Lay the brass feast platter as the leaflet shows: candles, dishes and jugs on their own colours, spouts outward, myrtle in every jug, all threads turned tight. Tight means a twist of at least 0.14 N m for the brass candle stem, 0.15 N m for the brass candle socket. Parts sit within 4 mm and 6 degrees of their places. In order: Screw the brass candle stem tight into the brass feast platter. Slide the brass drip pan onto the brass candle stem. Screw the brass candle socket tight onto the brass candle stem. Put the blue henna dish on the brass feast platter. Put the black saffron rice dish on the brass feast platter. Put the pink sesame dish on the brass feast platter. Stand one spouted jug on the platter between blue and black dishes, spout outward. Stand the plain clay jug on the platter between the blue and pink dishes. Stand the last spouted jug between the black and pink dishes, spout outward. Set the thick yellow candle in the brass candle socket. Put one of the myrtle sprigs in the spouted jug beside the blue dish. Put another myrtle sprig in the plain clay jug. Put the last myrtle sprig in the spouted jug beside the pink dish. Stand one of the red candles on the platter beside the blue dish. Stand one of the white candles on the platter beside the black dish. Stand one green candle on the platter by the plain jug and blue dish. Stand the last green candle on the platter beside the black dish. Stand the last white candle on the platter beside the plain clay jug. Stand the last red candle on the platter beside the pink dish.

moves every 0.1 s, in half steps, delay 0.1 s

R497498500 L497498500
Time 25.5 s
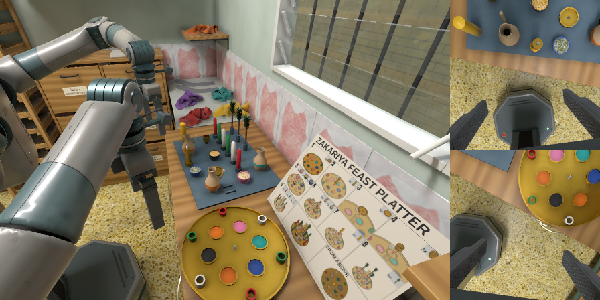C535 R453605341500600500558500419128e436566263 L433606441500600500558500419128e376532503

R497492500 L497494500
R497482500e501486501 L497482500e503486497
R497464500e503470503 L497464500e501468499
R496444502e504456504 L496444502e501452499
R496432502e507452507 L496434502e501444499
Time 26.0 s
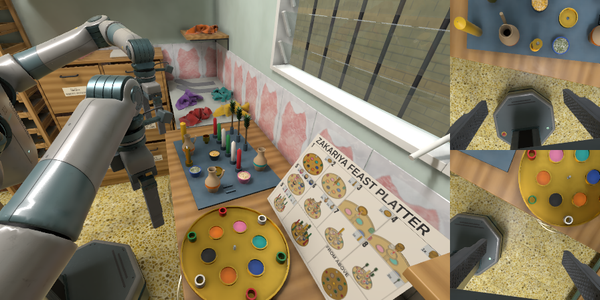C535 R453602341500600500558500419128e436562263 L433603440500600500558500419128e375528503

R496430502e507448507 L496432502e501442499
R497434500e504446504 L497434500e503442497
R497438500e503444503 L497438500e503442497
R497440500e503444503 L497438500e503442497
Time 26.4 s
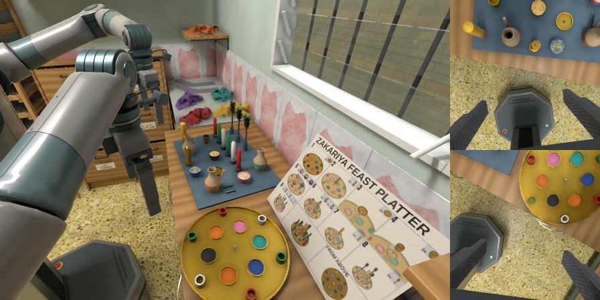C535 R453593341500600500558500419128e437556263 L433594441500600500558500419128e375521503

R497440500e503444503 L497440500e501444499
R497444500e501446501 L496444502e503448500
R497454500e496440496 L496456502e506454500
Re496458496 L496472502
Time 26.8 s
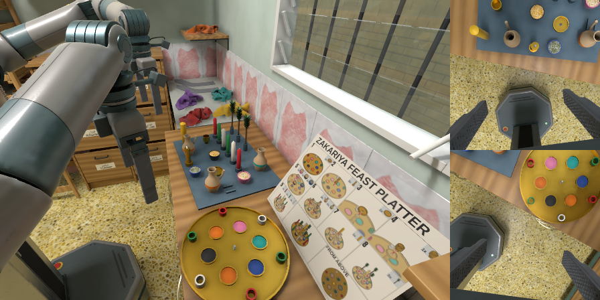C535 R453583341500600500558500419128e437544263 L433584440500600500558500419128e375509503

hold
hold
hold
hold
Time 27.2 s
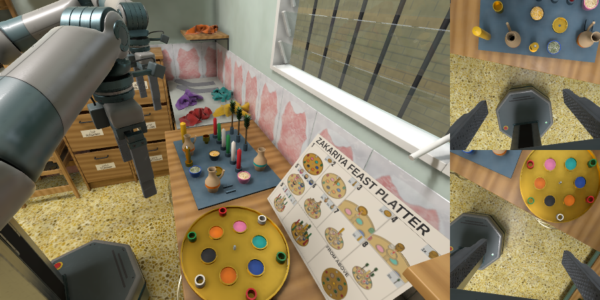C535 R453581341500600500558500419128e436541263 L433582441500600500558500419128e376507503

R496496502 B506504498
B517511495
B530519490
B541525487
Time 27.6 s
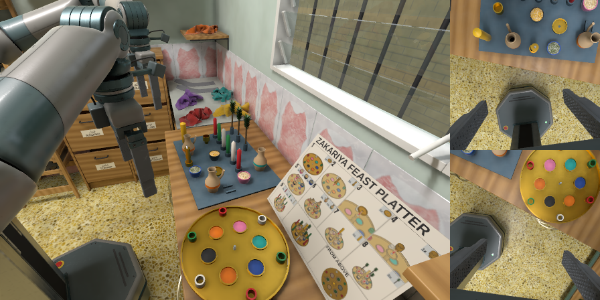C535 R454580343500600501557500418128e438542268 L435581443500600501557500418128e380507510

B548530485
B552532484
B552532484
B549530485
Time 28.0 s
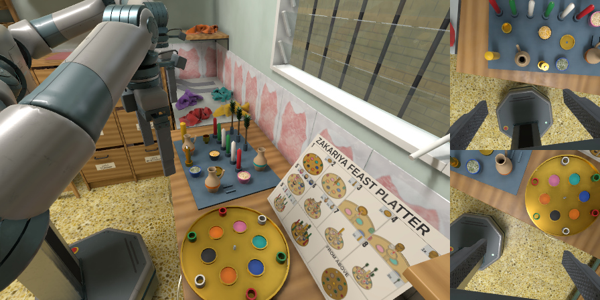C535 R462581361500600500554500416128e442541285 L448582462500600500554500416128e395507529

B542526487
B532520490
B520513494
hold
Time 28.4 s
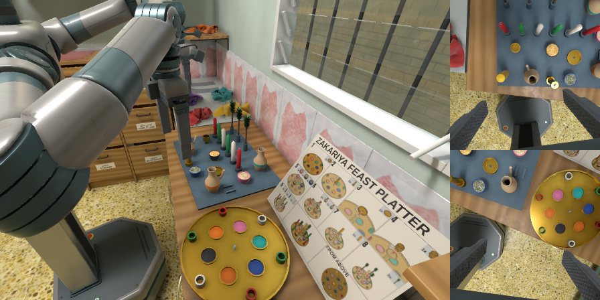C535 R469581373500600500551500414128e444540296 L458582474500600500551500414128e406507542

hold
hold
hold
hold
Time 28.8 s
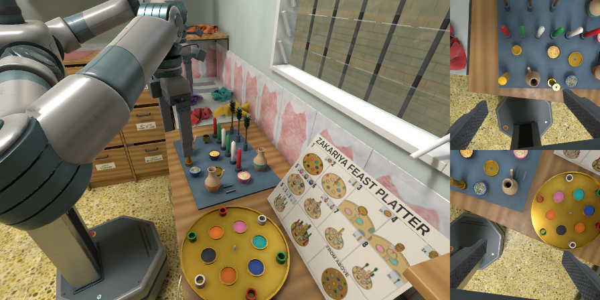C535 R468580372500600500551500414128e444540296 L457581473500600500551500414128e406507542

hold
L499500504
hold
hold
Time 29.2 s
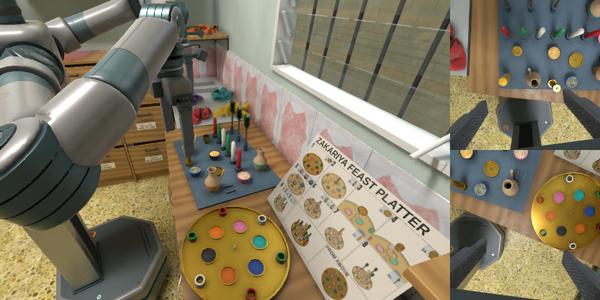C535 R469581374500600500551500414128e445541297 L458582475500600500551500414128e406507542

hold
hold
hold
hold
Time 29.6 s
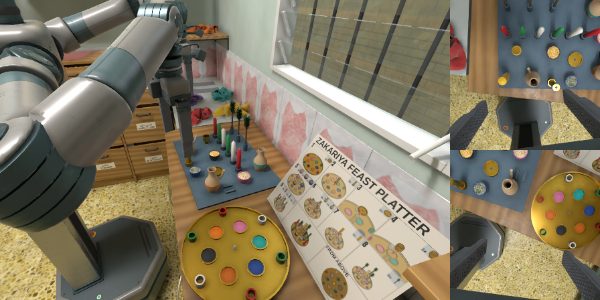C535 R469581373500600500551500414128e445541297 L458581474500600500551500414128e406507542

hold
R496498502
R497500506500502500500
R498506514501504501500
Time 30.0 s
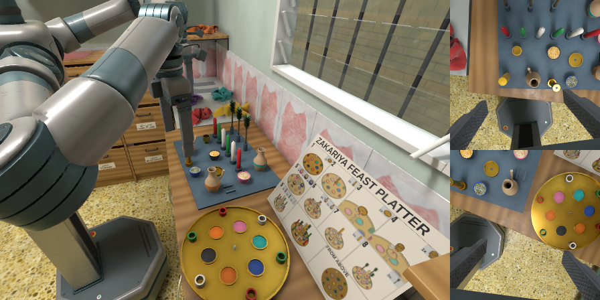C535 R469581373500600500551500414128e445541297 L458581474500600500551500414128e406507542

R501512525506508503500
R502518538507512504500e526520519
R503524552509516505500e535526530
R504526565507520507500e546530539
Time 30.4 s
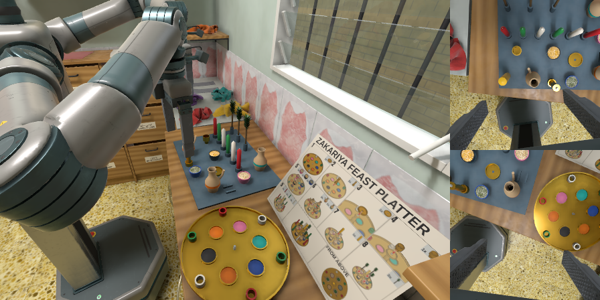C535 R469582376498600502548503412128e447543299 L458581474500600500551500414128e406507542

R505528576507522507500e553530548
R505528588506522506500e561526558
R504528595506524506500e564524566
R501524600503524506500e568516573
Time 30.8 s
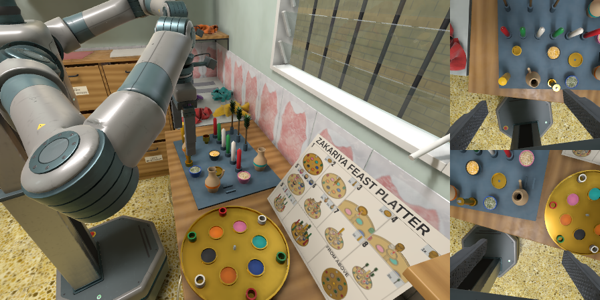C535 R471587387495600506537508407128e455548306 L458581474500600500551500414128e406507542

R500522602502524504500e568508579
R497518602500524503500e567500583
R495514598497524500500e564488586
R494512594496524499500e560478588
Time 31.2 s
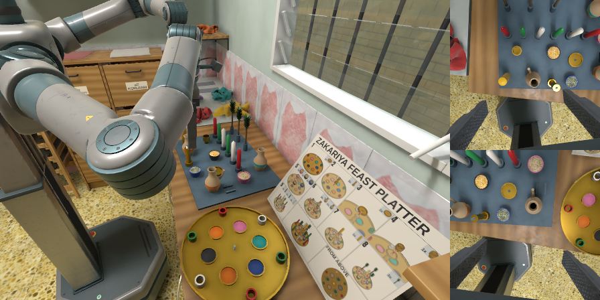C535 R471591403493599508524509403128e466550318 L458581474500600500551500414128e406507542

R495508584493522496500e556470586
R496506576493520496500e549464582
R499504565493518493500e540460571
R498500554493518493500e534462563
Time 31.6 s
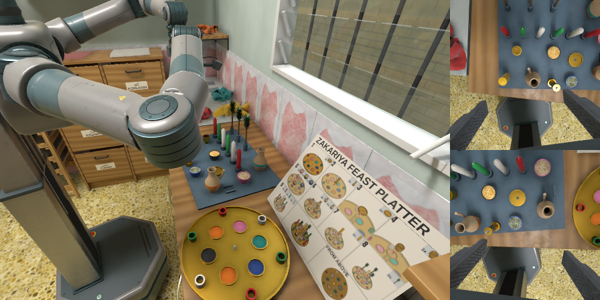C535 R471594418495600504511505401128e477544335 L458581474500600500551500414128e406507542

R498500542493516493500e524464553
R497500533494512494500e519472541
R498498523497508494500e512476531
R498498514
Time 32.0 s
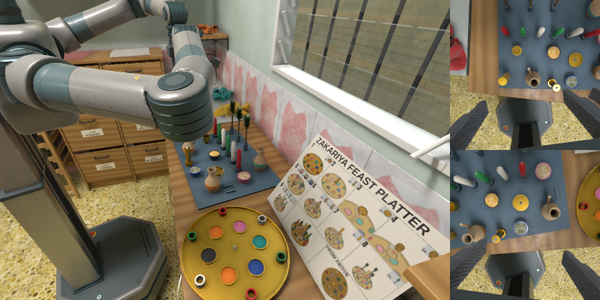C535 R471594425499600500502501400128e481539342 L458581474500600500551500414128e407507542

R499498507500502497500
R497498503
hold
hold
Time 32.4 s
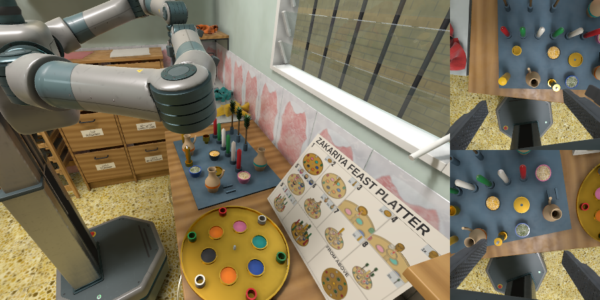C535 R472594426500600500501500400128e481538343 L458581474500600500551500414128e407507542

hold
hold
R493496502
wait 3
R490508507500502500460 L485498510
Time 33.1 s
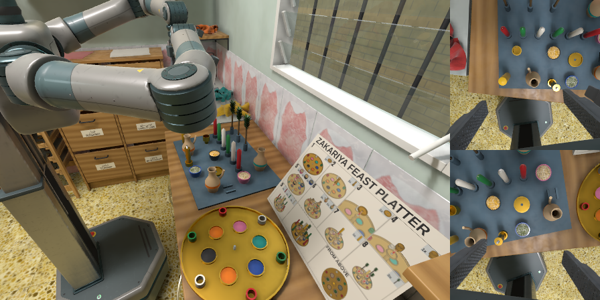C535 R471594426500600500501500400128e481538343 L458581474500600500551500414128e407507542

R486520514500502500460 L471498522
R478540526500504500460 L450498538
R470558537500504500460 L432498554
R462576549500506500468 L413498571
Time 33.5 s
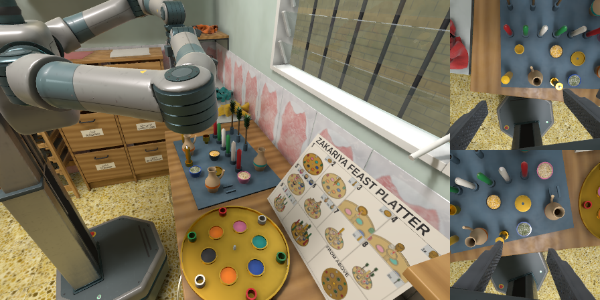C535 R469598429500600500499500400060e482540347 L453581478500600500551500414128e402507548

R456590558500506500500 L397498584e419496591
R456590555500506500500 L386498593e405494594
R460582550500506500500 L382498595
R467566540500506500500 L379498595
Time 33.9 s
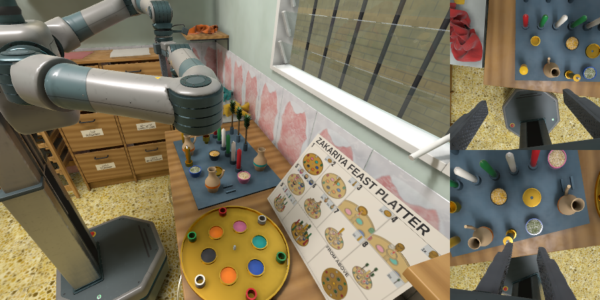C535 R464610436500600500497500400042e485546354 L440581489501600500551500414128e392506559

R474550530500506500500 L379498595
R481534523 L379498595e375514585
R488520513501504499500 L382498595e369516579
R492510509 L390498586e373514567
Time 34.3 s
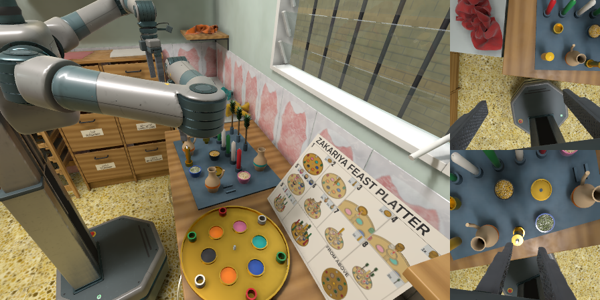C535 R460620442499600500493499400042e486553362 L420581506501600500551499414128e368507577

L403500576
L422500561
L442498547
L460498531
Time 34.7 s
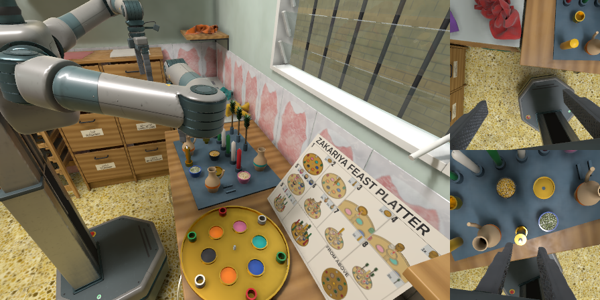C535 R459621443500600500492500400042e486554363 L406581517501600500551499414128e354510584

L474498519
hold
hold
hold
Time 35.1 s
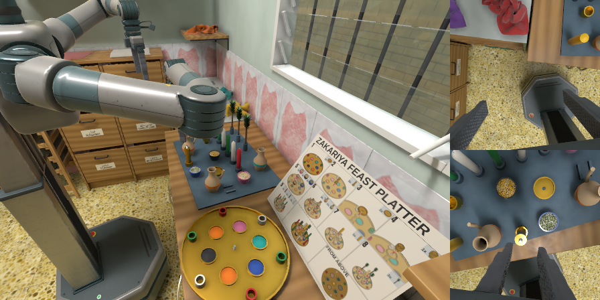C535 R459621443500600500492500400042e486554363 L401581521500600500551500414128e347511587

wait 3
R500498497 L497498497
hold
hold
L497498497
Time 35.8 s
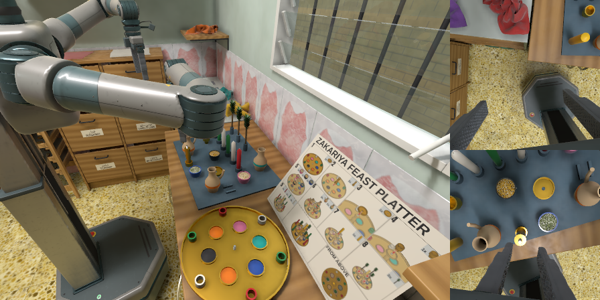C535 R459621443500600500492500400042e486554362 L401581521500600500551500414128e347511587

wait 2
R499506501
R499514507
R500522511
R500524514
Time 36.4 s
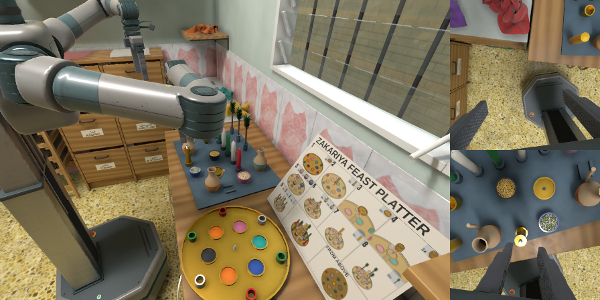C535 R459623444500600500492500400042e486555363 L401581521500600500551500414128e347511587

R500520511
R499514507
hold
hold
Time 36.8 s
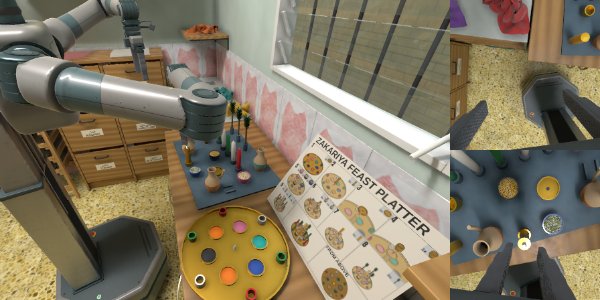C535 R460626445500600500492500400042e486557365 L401581521500600500551500414128e347511587

hold
hold
R499510501
R499524501e499508507
R499542501
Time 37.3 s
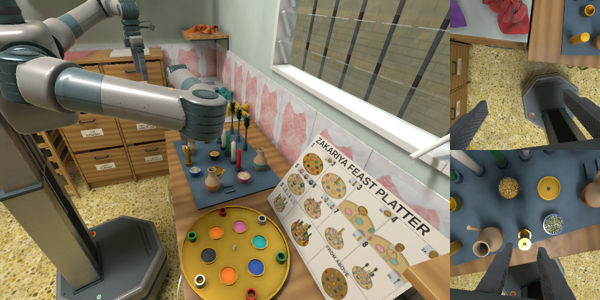C535 R460627446500600500492500400042e486557365 L401581521500600500551500414128e347511587

R499556499
R499572499
R499584499
R499580499
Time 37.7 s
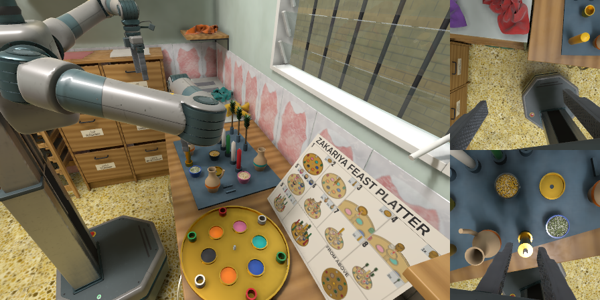C535 R460638446500600500492500400042e485563365 L401581521500600500551500414128e347511587

R499568499500500500500
R499548499
R499532499
R497518500
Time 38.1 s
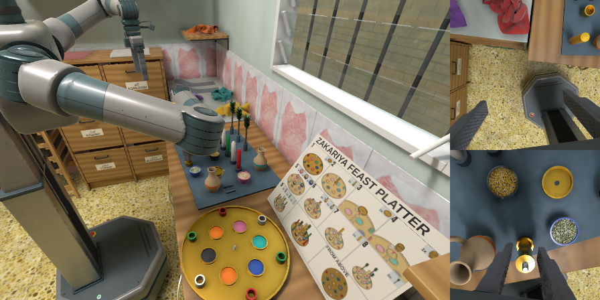C535 R460647446500600500492500400042e484568365 L401581521500600500551500414128e347511587

hold
R499502499
hold
R499500499500500500460
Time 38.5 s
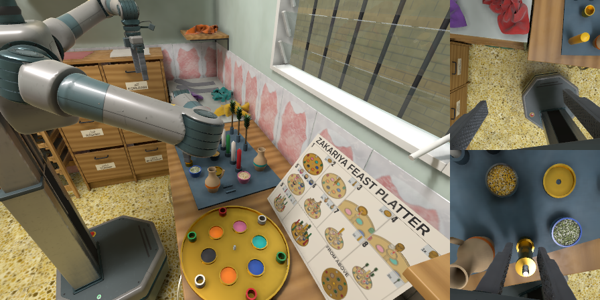C535 R460648446500600500492500400042e484569365 L401581521500600500551500414128e347511587

R499500499500500500460
R499500499500500500475
hold
hold
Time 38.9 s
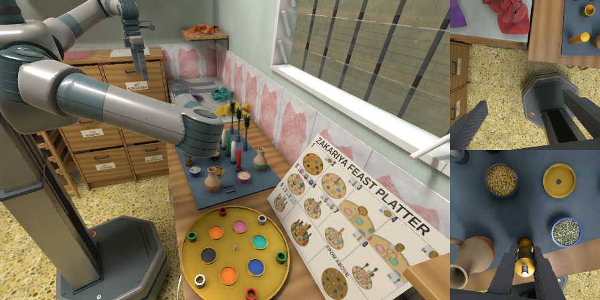C535 R460648446500600500492500400025e484569365 L401581521500600500551500414128e347511587

hold
R499488499
R499474499
R498448493
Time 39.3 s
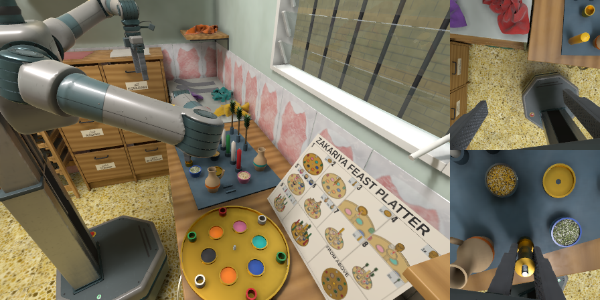C535 R460648445499600500492500400025e484569365 L401581521500600500551500414128e347511587

R498424484
R498408456
R500408425
R500430392e480444390
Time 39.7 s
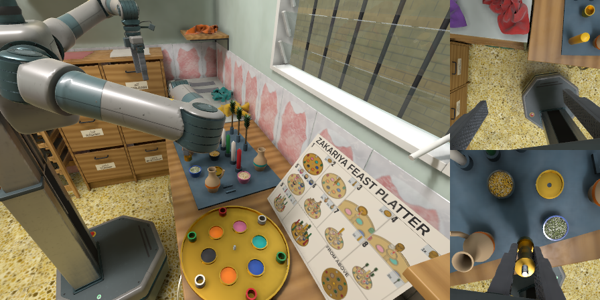C535 R460635440500600500492500400025e484561359 L401581522500600500551500414128e347511587

R503460370
R511486358
R522498355
R535504359
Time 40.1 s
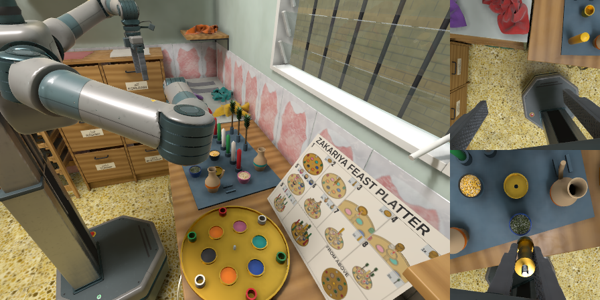C535 R462631419500600500493500400025e477555336 L401581521500600500551500414128e347511587

R546506362 L497498500
R556506366
R565506368
R569506372
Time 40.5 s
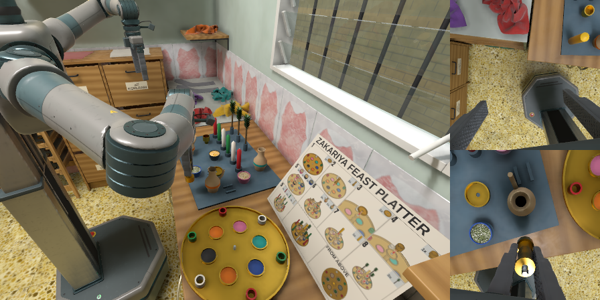C535 R470632398499600500493500400025e463551314 L401581521500600500551500414128e347511587

R573506374
R578506375
R581506378
R582506379
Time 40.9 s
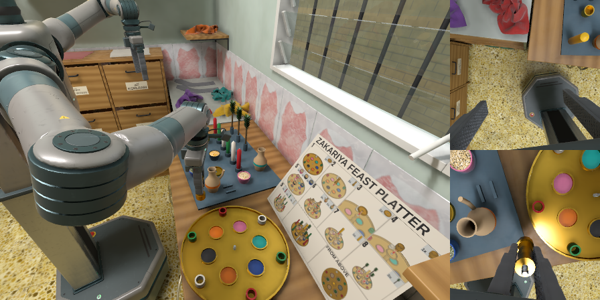C535 R482634378499600500493500400025e451547302 L401581521500600500551500414128e347511587

R584506381
R584506381
R582506382
R575508392
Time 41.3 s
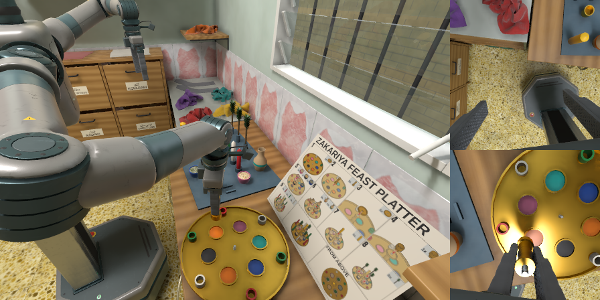C535 R496636359499600500493500400025e444544296 L401581521500600500551500414128e347511587

R564514407
R549520428
R534524450
R519522471
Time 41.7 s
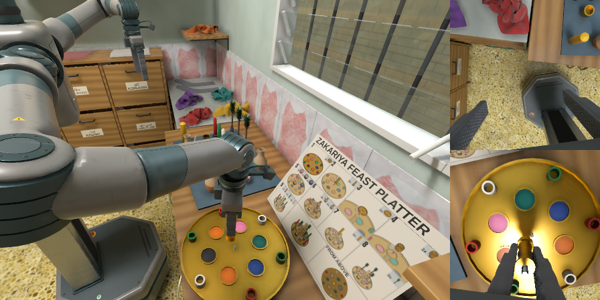C535 R505639346499600500492500400025e443544295 L401581521500600500551500414128e347511587

R508516486
hold
R499500499
hold
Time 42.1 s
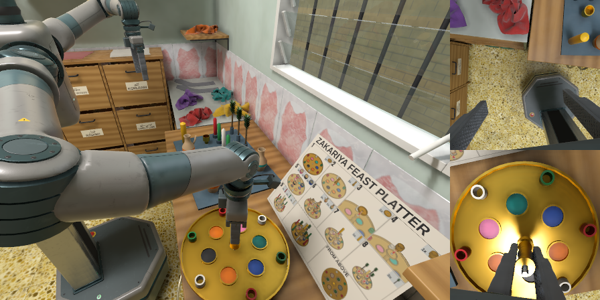C535 R507642344500600500492500400025e443545296 L401581521500600500551500414128e347511587

hold
R497496500
hold
R496496502
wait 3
R497500503
R497506503
R499510504
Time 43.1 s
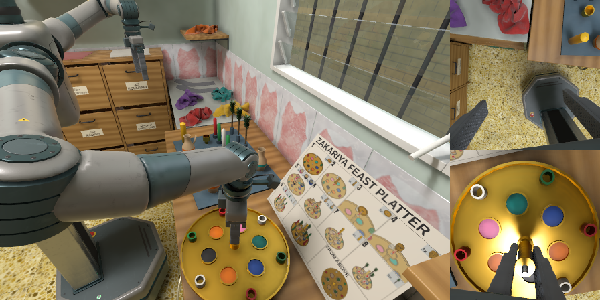C535 R506642344500600500492500400025e443545296 L401581521500600500551500414128e347511587

R497514503
R496516502
R497518500
R497516500
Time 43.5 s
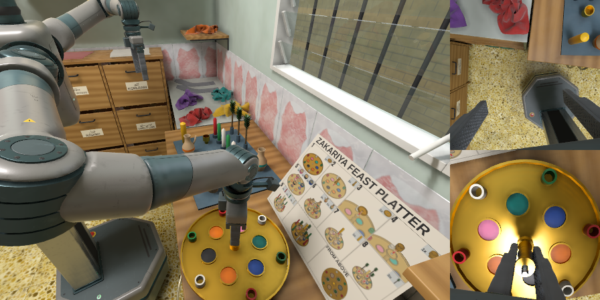C535 R506645344499600500492500400025e444545296 L401581521500600500551500414128e347511587

R497512500
hold
hold
R497498503
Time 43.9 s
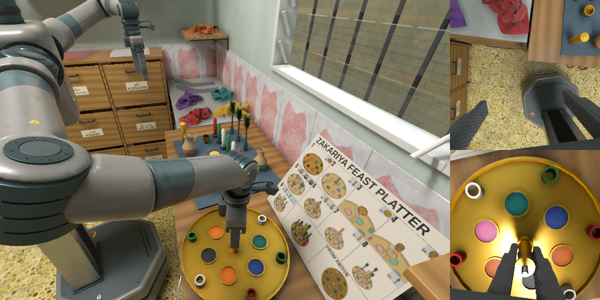C535 R506648344500600500492500400025e445546297 L401581521500600500551500414128e347511587

hold
hold
R497498503500546500500
R497498503500592500500
R497498503499630499500
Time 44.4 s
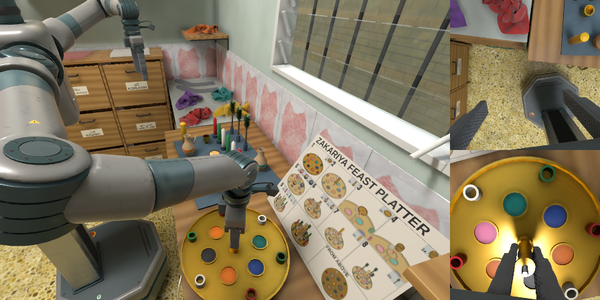C535 R506648344499600500482500402025e445546297 L401581521500600500551500414128e347511587

R497498503499644499500
R496498502499648499500
R496498502500650500500
R496498502500650500500
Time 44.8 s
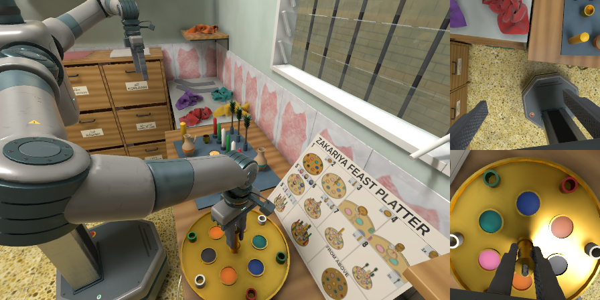C535 R506648344500600500413500450025e445546297 L401581521500600500551500414128e347511587

R497498503500650500500
R497498503500650500500
R497498503500650500500
R497498503500650500500
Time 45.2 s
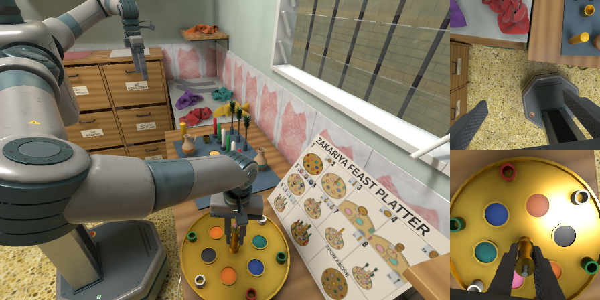C535 R506648344500600500402500519025e444546297 L401581521500600500551500414128e347511587

R497498503500650500500
R496498502500650500500
R496498502500650500500
R496498502500650500500
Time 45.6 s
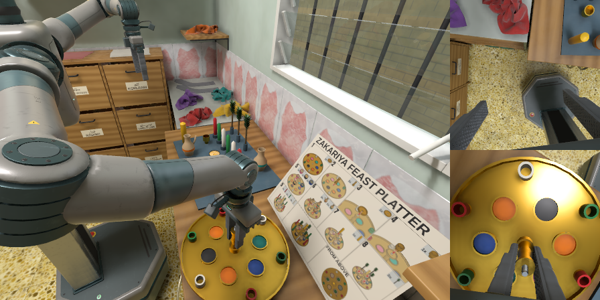C535 R507648344500600500447500585025e444546297 L401581521500600500551500414128e347511587

R496498502500650500500
R496498502500650500500
R496498502500650500500
R496498502500650500500
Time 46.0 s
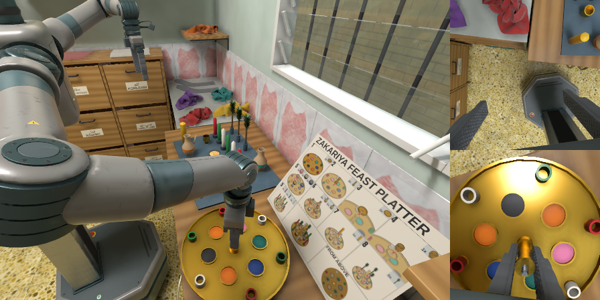C535 R507648344500600500536500593025e444546297 L401581521500600500551500414128e347511587

R496498502500650500500
R496498502500650500500
R496498502500650500500
R496498502500650500500
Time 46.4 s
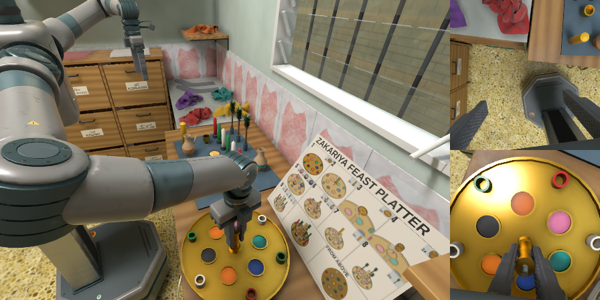C535 R507648344500600500593500538025e444546296 L401581521500600500551500414128e347511587

R496498502500642500500e506500503
R496498502500604500500
R496498502500560500500
R496498502500526500500
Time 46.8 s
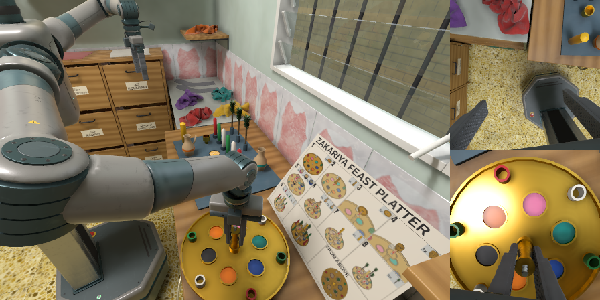C535 R507648344500600500597500476025e444546297 L401581521500600500551500414128e347511587

hold
hold
hold
hold
R497496500
